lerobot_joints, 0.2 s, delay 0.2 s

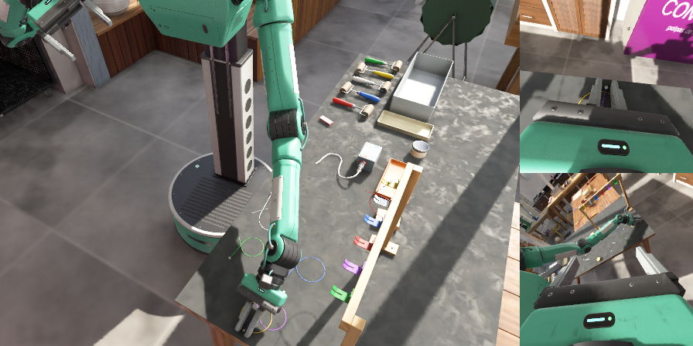R joints 60 40 -40 124 -83 66 13, 486 -38 518, 10 88 -47, 89 -29 -35, 110. L joints 32 22 3 42 -118 35 -57, 791 488 15, 80 -15 -58, -18 -98 1, 17. Torso joints 782. Camera 1097 653 945, -63 -26 -73, -39 92 0
{"right_j1.pos": 60.0, "right_j2.pos": 40.1, "right_j3.pos": -39.5, "right_j4.pos": 123.6, "right_j5.pos": -82.9, "right_j6.pos": 65.7, "right_j7.pos": 12.9, "right_grip.pos": 100, "left_j1.pos": 32.1, "left_j2.pos": 21.8, "left_j3.pos": 3.1, "left_j4.pos": 41.8, "left_j5.pos": -118.1, "left_j6.pos": 34.5, "left_j7.pos": -56.8, "left_grip.pos": 15, "t1.pos": 781.9}

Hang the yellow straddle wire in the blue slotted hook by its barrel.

{"right_j1.pos": 60.1, "right_j2.pos": 40.1, "right_j3.pos": -39.5, "right_j4.pos": 123.7, "right_j5.pos": -82.9, "right_j6.pos": 65.7, "right_j7.pos": 12.9, "right_grip.pos": 100, "left_j1.pos": 32.2, "left_j2.pos": 21.8, "left_j3.pos": 3.1, "left_j4.pos": 41.8, "left_j5.pos": -118.1, "left_j6.pos": 34.6, "left_j7.pos": -56.7, "left_grip.pos": 3, "t1.pos": 781.9}
